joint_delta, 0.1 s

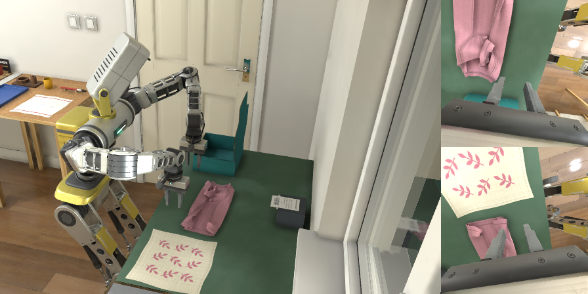R joints 113 32 -120 119 -80 66 -8, 364 -108 117, 0 0 -100, -100 5 0, 38. L joints 113 43 -117 122 99 -72 -19, 363 155 132, 0 0 -100, -100 4 0, 40. Torso joints 369. Base. Camera 783 -1314 1124, -17 84 -51, 97 23 5

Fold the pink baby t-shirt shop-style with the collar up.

R498499501495501501486500 L496495501493500501498500 B500500500
